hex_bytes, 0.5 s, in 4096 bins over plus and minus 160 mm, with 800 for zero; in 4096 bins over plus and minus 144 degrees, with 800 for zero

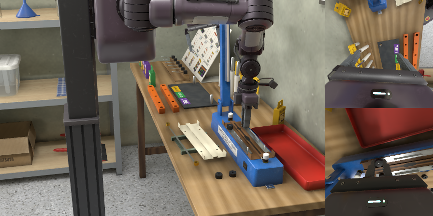R 292 643 1407, 0 100 -1, 8 -1 -100, 21. L 173 446 1745, 21 98 -7, -97 22 7, 110. Base. Camera 726, 0 38 92, 100 1 0

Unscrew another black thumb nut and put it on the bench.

7FD8047F87FE80547DFFE800800800800800800000800800800
